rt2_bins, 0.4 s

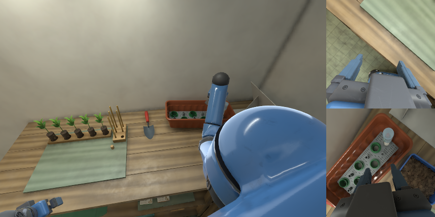R 401 -707 223, 9 -35 -93, -97 -26 0, 54. L 469 221 148, 42 0 -91, 0 -100 0, 94. Base. Camera 95 -52 792, 57 -46 -68, -62 -78 0

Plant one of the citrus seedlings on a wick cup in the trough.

0 145 201 128 108 121 160 191 128 128 128 128 128 128 0 128 128 128
